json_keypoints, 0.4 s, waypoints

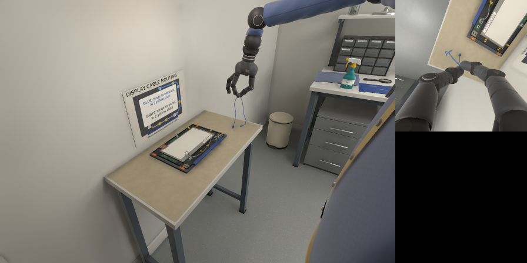R 743 -566 1053, 16 4 -99, 84 52 16, 16, tips 0 -5 175, 15 8 176, -15 61 178. Base. Camera 164 330 1468, 61 -59 -52, -72 -70 -5
{"arm": {"points": [723.6, -570.8, 1171.6, 727.3, -575.2, 1050.4, 758.0, -556.3, 1056.1], "thumb": [0.0, -5.0, 175.3], "index": [15.2, 7.5, 176.1], "middle": [-15.2, 60.6, 178.1]}, "base": [0.0, 0.0, 0.000]}

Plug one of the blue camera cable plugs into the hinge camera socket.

{"arm": {"points": [728.1, -579.2, 1178.8, 731.5, -582.8, 1057.6, 754.3, -557.1, 1062.5], "thumb": [0.0, -4.0, 174.7], "index": [15.2, 6.6, 175.0], "middle": [-15.2, 61.1, 178.1]}}
